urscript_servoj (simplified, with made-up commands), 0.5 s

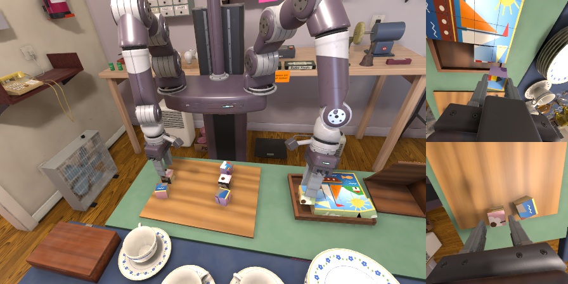R joints -10 32 21 115 -1 12 103, 377 -134 835, 0 0 -100, 100 -5 0, 49. L joints 31 35 17 106 52 20 13, 438 344 860, 26 -15 -95, 96 6 26, 38. Torso joints 690. Base. Camera 894 202 1357, -78 -22 -59, -20 98 -9
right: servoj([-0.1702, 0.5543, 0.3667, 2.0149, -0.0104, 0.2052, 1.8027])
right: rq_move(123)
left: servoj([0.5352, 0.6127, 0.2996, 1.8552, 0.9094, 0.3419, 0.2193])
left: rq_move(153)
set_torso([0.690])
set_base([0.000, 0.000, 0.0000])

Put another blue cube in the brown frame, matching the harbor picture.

right: servoj([-0.1710, 0.6125, 0.3929, 1.9820, -0.0138, 0.1533, 1.8070])
left: servoj([0.5405, 0.6550, 0.3873, 1.7769, 1.0337, 0.3143, 0.0829])
left: rq_move(179)
